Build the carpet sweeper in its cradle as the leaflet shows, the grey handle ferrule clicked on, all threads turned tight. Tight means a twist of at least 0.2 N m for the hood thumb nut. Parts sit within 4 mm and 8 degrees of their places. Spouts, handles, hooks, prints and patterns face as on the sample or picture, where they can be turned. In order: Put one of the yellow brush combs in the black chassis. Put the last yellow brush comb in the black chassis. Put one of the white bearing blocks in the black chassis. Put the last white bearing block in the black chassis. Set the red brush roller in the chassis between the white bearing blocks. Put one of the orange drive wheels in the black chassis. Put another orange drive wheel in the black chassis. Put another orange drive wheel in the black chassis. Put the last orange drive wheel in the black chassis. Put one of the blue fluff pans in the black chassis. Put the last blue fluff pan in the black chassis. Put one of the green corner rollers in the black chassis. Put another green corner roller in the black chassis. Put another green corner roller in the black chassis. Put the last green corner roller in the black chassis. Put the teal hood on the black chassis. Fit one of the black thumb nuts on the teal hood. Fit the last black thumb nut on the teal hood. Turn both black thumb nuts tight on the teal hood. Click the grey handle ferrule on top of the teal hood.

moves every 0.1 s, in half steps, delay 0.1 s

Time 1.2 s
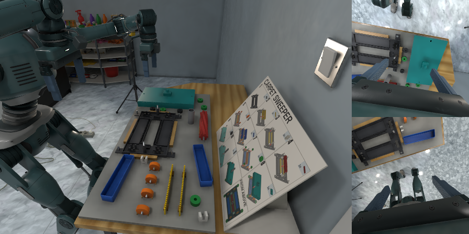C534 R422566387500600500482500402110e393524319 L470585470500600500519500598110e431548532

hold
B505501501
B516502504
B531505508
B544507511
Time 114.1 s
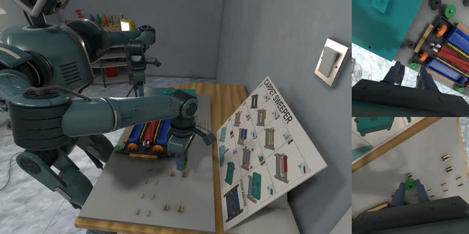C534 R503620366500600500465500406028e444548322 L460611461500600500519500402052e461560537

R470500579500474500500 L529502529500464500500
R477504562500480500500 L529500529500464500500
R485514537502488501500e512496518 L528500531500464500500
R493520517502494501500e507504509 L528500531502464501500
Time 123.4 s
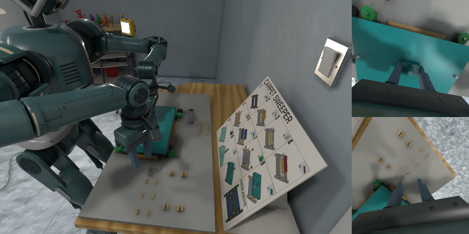C534 R474606354500600500437500422037e419543304 L474619420501600500487500401040e478565495

hold
L500502500500500500513
hold
hold
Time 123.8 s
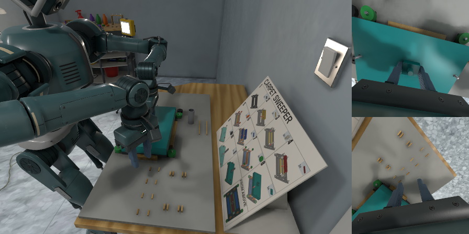C534 R474606354500600500437500422037e419543304 L474620420501600500487501401046e478566495

hold
L498496499
L499478502
R501500503 L502458505500498500500
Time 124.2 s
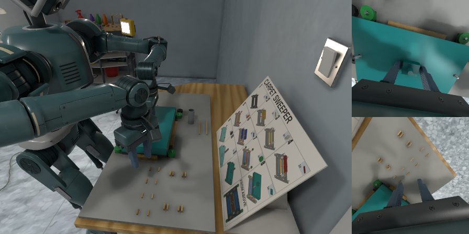C534 R474606354500600500437500422037e419543304 L473619420501600500487501401053e478566495

R500500522500504500500 L511442522500494500500
R499500545500508500500 L520440541500488500486
R498498575500510500500e546480530 L533460567500480500500
R495498597500512500500e564476545 L540484588500474500500e479484584
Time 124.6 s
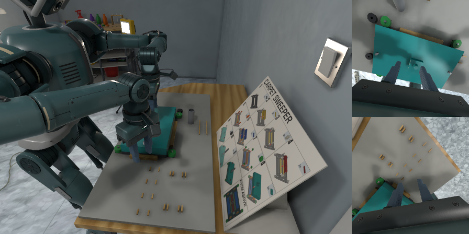C534 R474606361500600500434500425037e422542305 L477607426501600500494500400046e478560500

R494500605500514500500e572480557 L544496598500470500500
R495500608500516500500e573486564 L544500598501470503500
R496500606502516501500e569488569 L545502596501470503500
R496500606502516501500e564486576 L545500596500470500500
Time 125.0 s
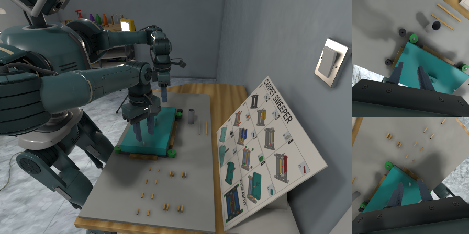C534 R474606385500600499426499433037e438538317 L487606447500600500516500401039e472558519

R494500605500516500500e559484582 L544500598501470498500
R494498605501516498500 L544500598500470500500
R496498606503516499500 L545500596500472500500
R496500606502514501500 L543500595502472501500
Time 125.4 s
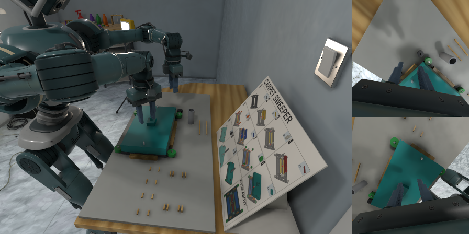C534 R473606408500600499418500442037e451535335 L497606469500600500539500408039e463558534

R498500607500514500500 L541500590502472501500
R496500606500516500500 L537500580501476498500
R496500606503516499500e519498601 L528500559501482498500
R496500606503516499500 L517500537500488500500
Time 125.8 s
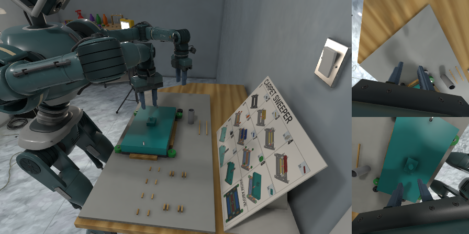C534 R472606432500600499412499452037e460535357 L506606487500600500556500417039e456558542

R496502604500514500500 L508500518
R495510597500514500500
R497524583501512498500
R499536566501510498500
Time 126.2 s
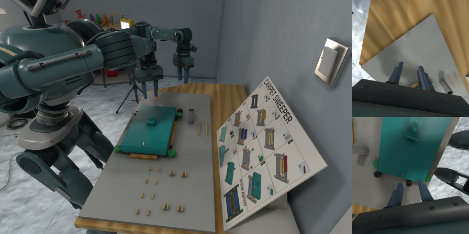C534 R471608455500600499407499462037e462536380 L508606491500600500559500419039e454558544

R498548547 L501500498
R499552528503504499500
R501550513
R500546506
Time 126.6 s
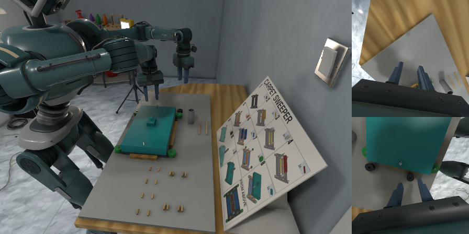C534 R471618464500600500406500467037e461543391 L508606491500600500558500419039e454558544

R499538502500500500500
R500530500
R500516500
R500506500
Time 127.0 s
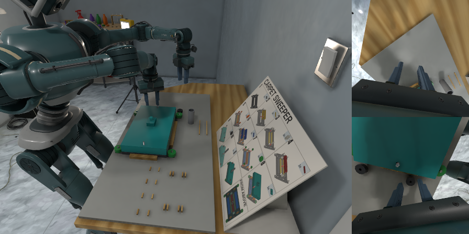C534 R471626464500600500406500467037e462548393 L508606491500600500558500419039e454558544

hold
hold
hold
R500510500
R500520500
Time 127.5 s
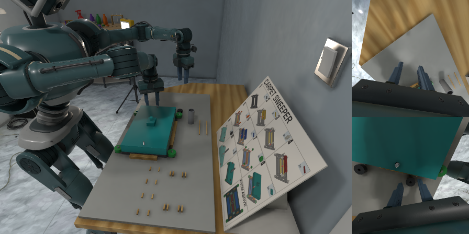C534 R471626464500600500406500467037e462548393 L508606491500600500558500419039e454558544

R500524500
R498522499
R498514499
hold
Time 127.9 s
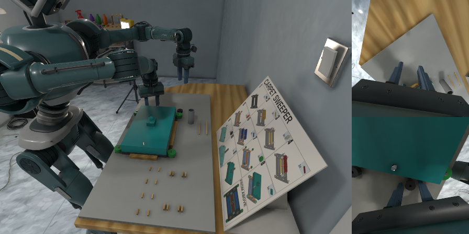C534 R471631464500600500406500467037e462551394 L508606491500600500558500419039e454558544

hold
R500500500500500500462
hold
hold
hold
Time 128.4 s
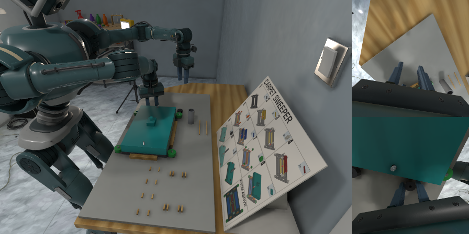C534 R471631464500600500406500467025e462551394 L508606491500600500558500419039e454558544

hold
hold
R500496500
R500480500
R501458498
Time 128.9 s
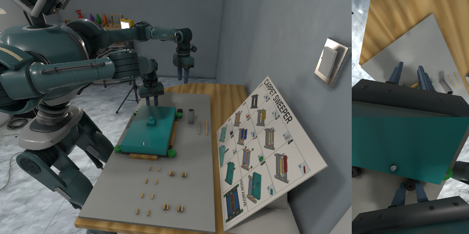C534 R471631464500600500406500467024e462551394 L508606491500600500558500419039e454558544

R502432490500498500500
R501414477500494500500
R501422451499490502500
R502442427499484502500e503454428
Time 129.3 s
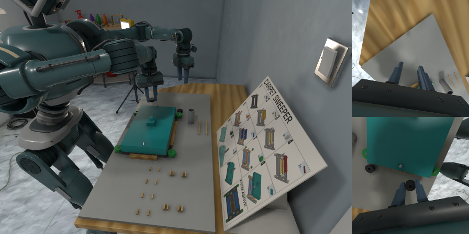C534 R471615461501600500407501464024e462543389 L508606491500600500558500419039e454558544

R500466409500480500500
R499486400500478500500
R501498397499478502500
R501502397497478501500
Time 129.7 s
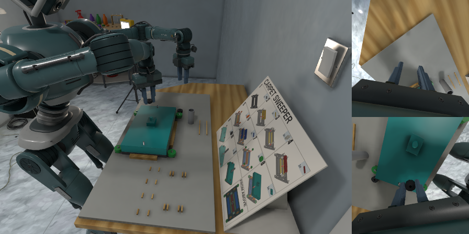C534 R471609440501600501413501450024e462536370 L508606491500600500558500419039e454558544

R500502399498476499500
R500500399498476499500
R501500397499478502500
R501502397499478502500
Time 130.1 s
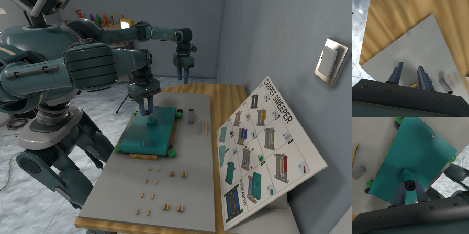C534 R471609417501600500424500435024e458536348 L508606491500600500558500419039e454558544

R502502399498478499500e454500412
R501502401498478499500e450502421
R502504416499482502500e454508434
R500512435499486502500
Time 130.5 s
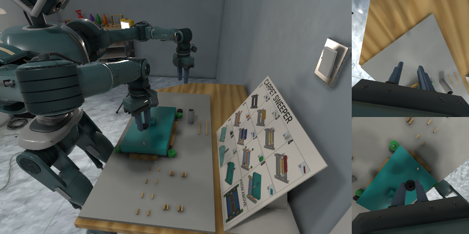C534 R471609395500600500435500424024e447537328 L508606491500600500558500419039e454558544

R501522461
R502526486498498499500
R501518498
R500506500
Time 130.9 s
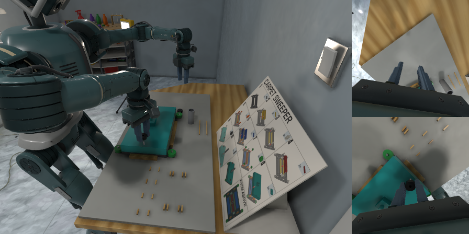C534 R471614388500600499439499421024e442540321 L508606491500600500558500419039e454558544

hold
hold
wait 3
R499508502502498501500
R499514502
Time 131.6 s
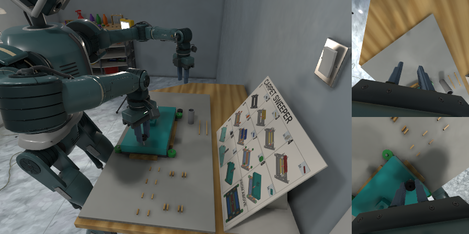C534 R471614388500600499439500420024e442540321 L508606491500600500558500419039e454558544

R500516500
R500514500
R500514500
R500512500
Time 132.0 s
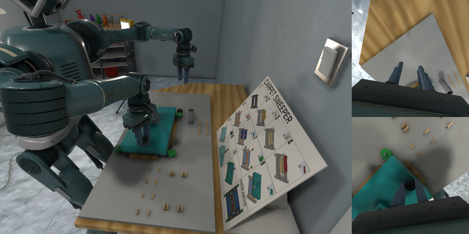C534 R471617388500600500440500420024e443542321 L508606491500600500558500419039e454558544

hold
hold
L497500481
L495500459
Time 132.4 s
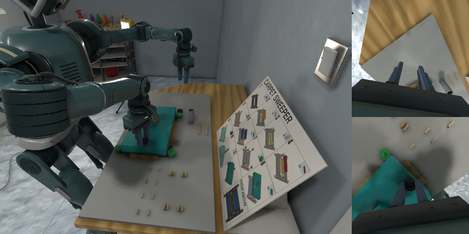C534 R471619388500600500440500420024e443542321 L508606490500600500559500419039e454558544

L493500432
L492502415e542498455
L491510410e541500452
L491518416e536506454
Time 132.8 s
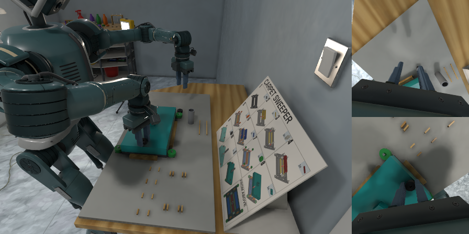C534 R471619388500600500440500420024e443542321 L506606474500600500558500419039e461558537

L490532433
L494542450
L496546466
L498548480
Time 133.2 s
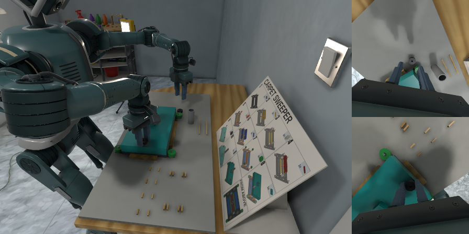C534 R471619388500600500440500420024e443542321 L504614461500600500558500419039e467561528

L497546490
L500540496
L501534498
L500528500
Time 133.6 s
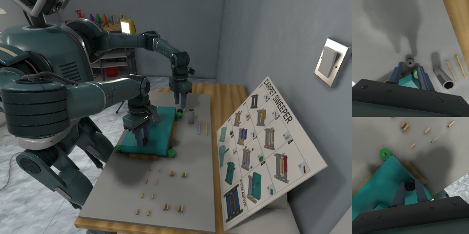C534 R471619388500600500440500420024e443542321 L503623459500600500559500419039e468565525

L499516502
hold
L500500500
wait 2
L500510500
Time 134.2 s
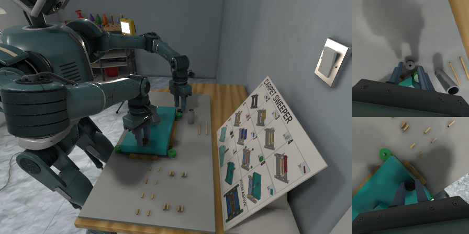C534 R471619388500600500440500420024e443542321 L503626459500600500559500419039e468567525

L500520500500502500500
L500524500
L500520500
L500512500
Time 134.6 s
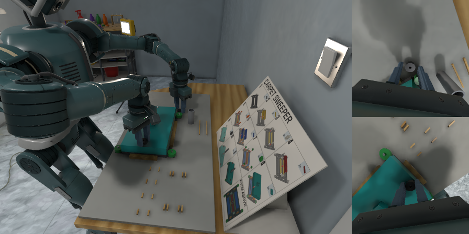C534 R471619388500600500440500420024e443542321 L503630459500600500558500418039e468569525

hold
hold
L500500500502500501462
hold
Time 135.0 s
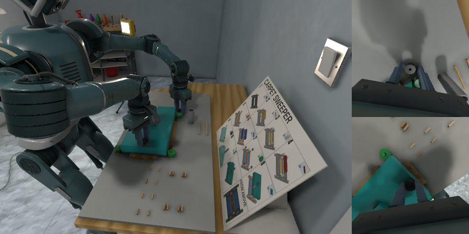C534 R471619388500600500440500420024e443542321 L503631459500600500558500418039e468569525

hold
hold
L500496500
L500482500
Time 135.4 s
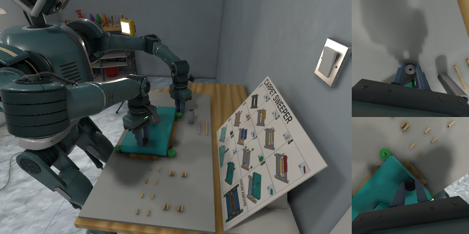C534 R471619388500600500440500420024e443542321 L503631459500600501558501418025e468569524

L498462499
L493438497498498499500
L483424495500494500500
L461428489500486500500
